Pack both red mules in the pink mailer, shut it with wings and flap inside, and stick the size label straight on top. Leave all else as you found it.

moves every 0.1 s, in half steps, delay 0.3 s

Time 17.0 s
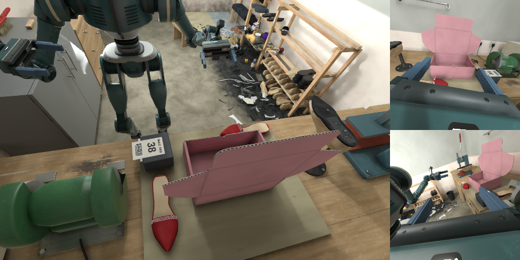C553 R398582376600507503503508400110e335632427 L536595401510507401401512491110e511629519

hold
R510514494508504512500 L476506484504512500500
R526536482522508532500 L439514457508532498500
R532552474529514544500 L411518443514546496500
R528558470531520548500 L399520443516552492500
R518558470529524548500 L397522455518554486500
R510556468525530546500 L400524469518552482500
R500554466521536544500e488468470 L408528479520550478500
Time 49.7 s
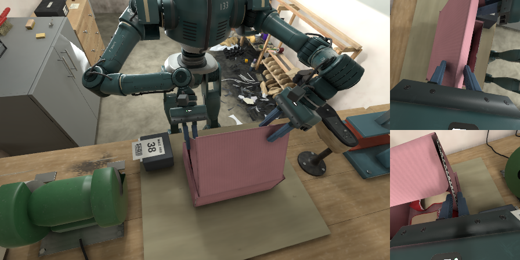C553 R507616320515560422402502483018e427600374 L562598322456588485477506597042e615574396

R440506513512500502500 L500514508492500498500
R430512499512500498500 L498524518484500496500
R436514495520498480500 L496536530472498494500
R450514497530496462504 L494548538464498492500
R462510500535496452500 L494552540462500492500
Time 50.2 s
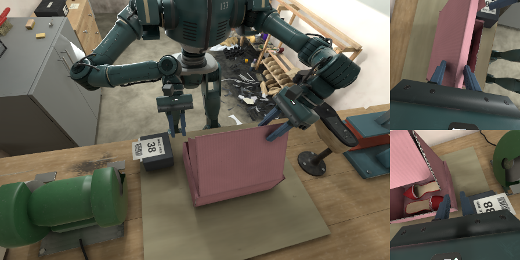C553 R494616330514569429402502482024e417597379 L562599324457588481478510597042e616575397

R470508500535496448500 L494552534464500492500
R472506500535494446500 L496552528466500492500
R470504500533494446505 L496554526466500494500
R460506500525494454500 L496558524464500492500
R448514499516494466500 L496558522466500494512
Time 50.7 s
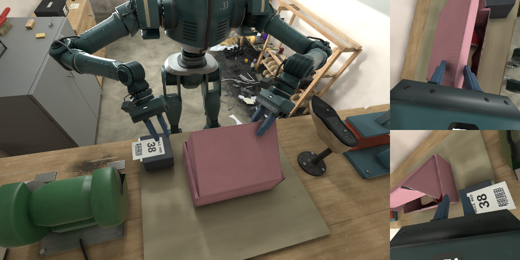C553 R482619329544575451411543485028e397589395 L560610333464580453480543588042e629583410

R434526505506494478500 L496546516490500498500e508518520
R424538513498494490507 L496532510520500504519e498494492
R420548519496494496500 L494522508540500508500
R424550523494494498500 L496520514550500511507
R438542521494494498500 L494520518544500511500
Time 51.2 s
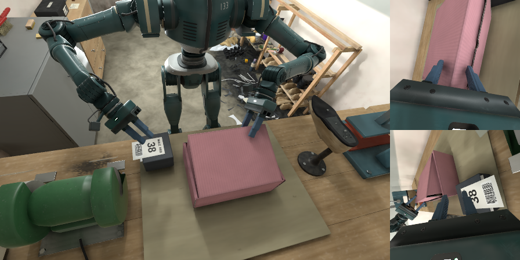C553 R468623330569563465430570489038e388581409 L559623338467571437483561578058e634592421

R454532515 L496526520532500506500
R476518508498498500500 L496536518518500504500
L498544512508500502500
L500542508504500500500
L500532504
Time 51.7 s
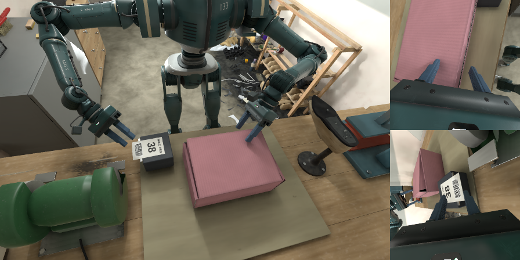C553 R451634335571561465431571483040e385571416 L557628342461585464479529593070e631590415

L500518502
hold
hold
R500500500
hold
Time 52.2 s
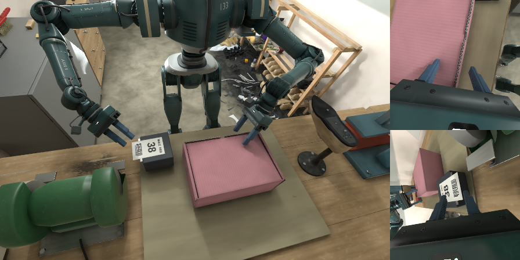C553 R451634335571561465431571482040e384570417 L557635343460585465478528593070e631593416

R506508496 L500500502
R518522486 L500480502
R526528482 L502464500504498500495
R524524484500502500500 L504456496502496502500
R518520490500502500493 L512462492502486506487
R514512494 L526468484504470510500
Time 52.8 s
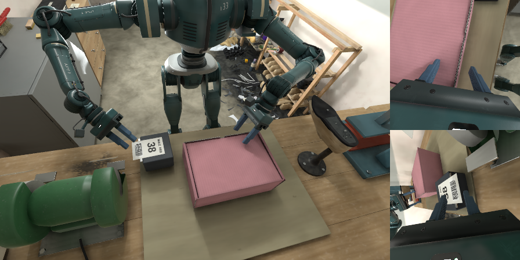C553 R454637333572561465432571482040e385574415 L557633343460585466478527594070e631592416

R508502496500500500483 L540470478508456514491
R502494498 L550474475510446518500
R500486500500500500489 L554478471510442520491
R504482502 L554480471510442520500
R506482502500500500495 L550484475508448516491
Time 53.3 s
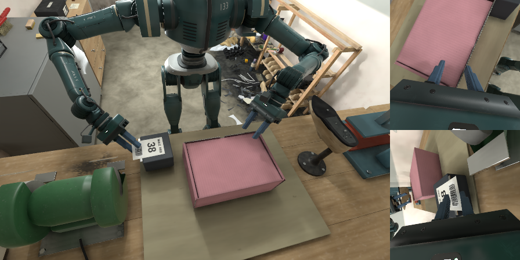C553 R457640331571560465431571483025e387580413 L562624340462584461458521588048e633589417

R506486502 L540488480506458514500
R502490500500500500493 L526492488504472508500
hold
R500498500 L502500498500498500500
hold
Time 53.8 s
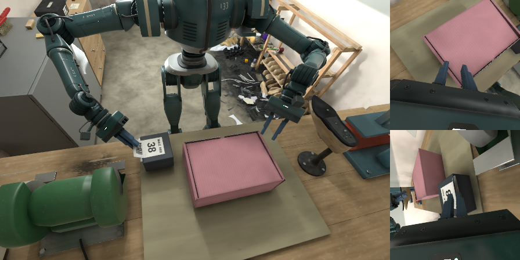C553 R458636331571561464431571483007e386578413 L576619334469581450419505558030e636588421

hold
hold
R504476500
R508448502
R510430502
R512424504
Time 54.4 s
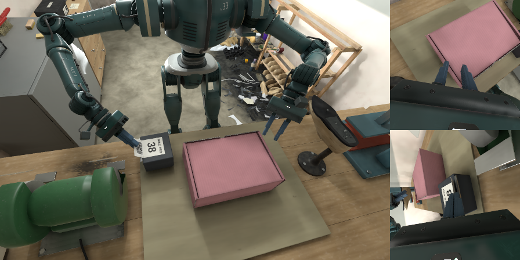C553 R458635331571561465431571483000e386578413 L577618333471581449416503553030e636588421

R516416504500504502500
R524414504500506504500
R544432505500504502500
R568460503500502500500
R600478499500502500500e525562442
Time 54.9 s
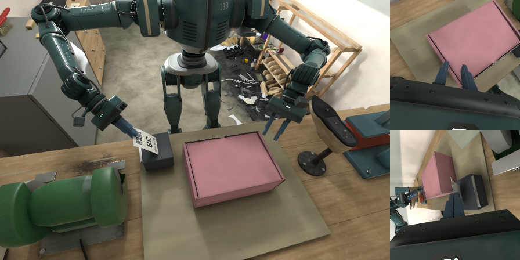C553 R460620332571561464431571483000e385571415 L577618333471581449416503554030e636588421

R620486497 L500500500
R630490496
R630494492
R628494488
R628496486
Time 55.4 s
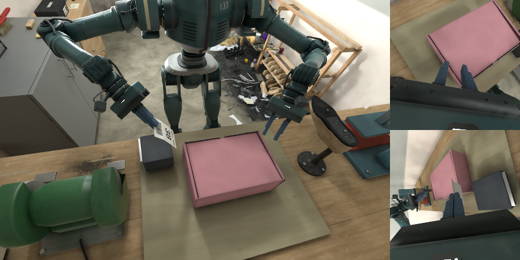C553 R482606333569562462429569486000e390581404 L577618333471581449416503554030e636588421

R622498476
R616502465
R605506457
R593508455
R573506459
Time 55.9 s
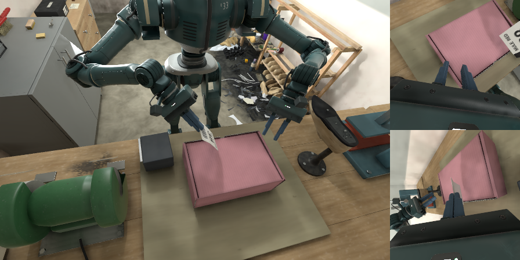C553 R514605330569562462430570486000e416597379 L577618333471581449416503553030e636588421

R550506467
R526504480
hold
hold
hold
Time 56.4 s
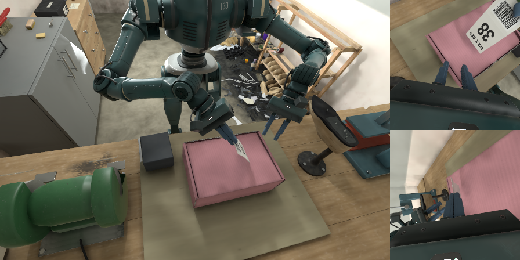C553 R540606318569562462430570486000e439599369 L577618333471581449416503554030e636588421

hold
hold
R498524500500502500500 L486502490
R494546502e488518512 L470504478
R480554498500502500500e476518516 L458508467
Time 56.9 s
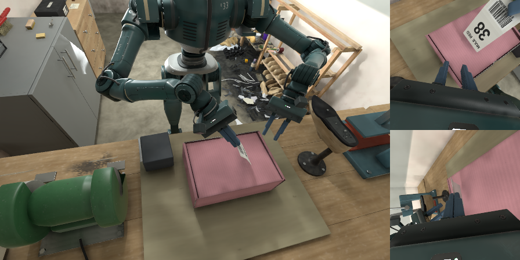C553 R541606317569562462430570486000e440599368 L577618333471581449416503554030e636588422

R470550494 L452510465500498500500
R470548494 L444512465
R478546496 L436516465
R484542496 L432526465
R488538498 L432532467
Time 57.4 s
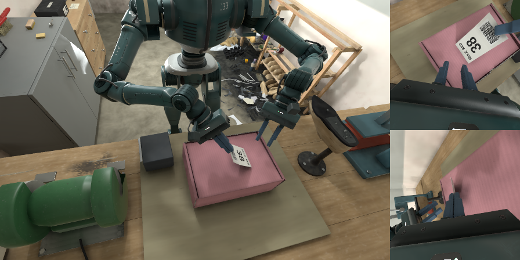C553 R537617317568562461429570487000e436603371 L569620327471581449415503553030e630589414

R492526500 L450534477
R496514500 L468534490
L484530496
R498502500500500500512 L490528498
L496518498
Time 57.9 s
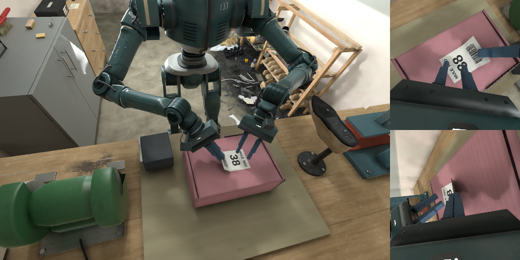C553 R533627316568562461430570487000e432607375 L553627318471581449415503553030e617593403

R500500500 L498512500
hold
hold
hold
R486486508 L498506500
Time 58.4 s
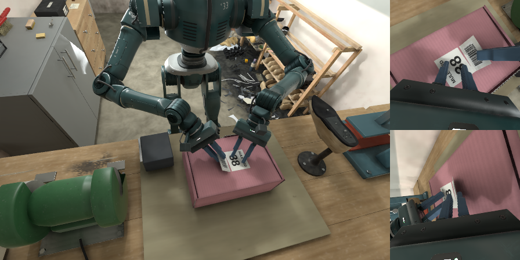C553 R533628316568562461430570487012e432607375 L550631318471581448415504553030e615595402

R472472518500500500505 L496498500
R462464520 L490486500
R456462517500500500513 L482474498
R448458515 L460478492e476484478
R440458513500500500513 L440494487
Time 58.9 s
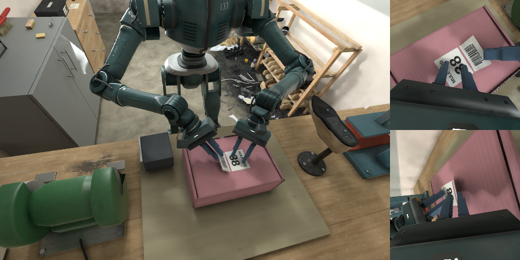C553 R530625318568562461430570487016e429606376 L550631318472581449415504553030e615595402

R438462511 L450508489
R442464509502500500513 L476516494
R454468507 L492522498
R466476506500498500500 L494524500
R480488502
